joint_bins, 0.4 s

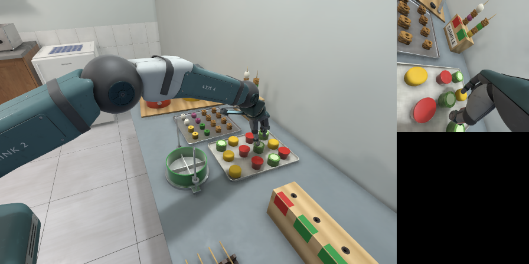R joints 82 67 48 27 -24, 171 -771 921, -23 -9 -97, 45 -89 -3, 30, tips 15 15 124, 15 78 126, 7 43 74. Torso joints 665. Base. Camera -261 -304 1382, 73 -36 -58, -46 -89 -2

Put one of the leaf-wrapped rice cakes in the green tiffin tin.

127 136 119 130 127 80 128 128 128 128 128 128 128 128 128 128 128 128 128
